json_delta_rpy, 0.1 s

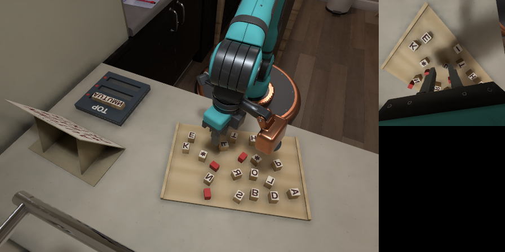R 671 -158 855, 0 -1 -100, -85 52 0, 30. Camera 1045 -190 1363, -61 -8 -79, -15 99 2

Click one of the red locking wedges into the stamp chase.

{"arm": {"position": {"x": 4.7, "y": 14.4, "z": -2.8}, "rotation": {"roll": 0.1, "pitch": 0.0, "yaw": -0.5}}}
